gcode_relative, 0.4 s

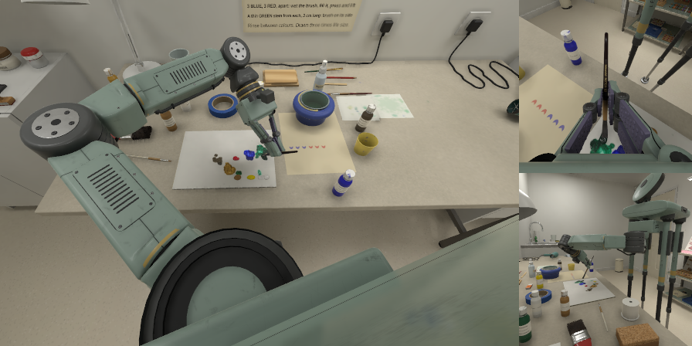R 538 -190 105, -72 -22 -66, -30 96 0, 8. Base. Head -20 57. Camera 221 -24 534, 51 -19 -84, -34 -94 0

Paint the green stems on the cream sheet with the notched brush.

G91 G1 X3.3 Y-0.9 Z-19.2 A0.0 B0.0 C0.0 S0.0
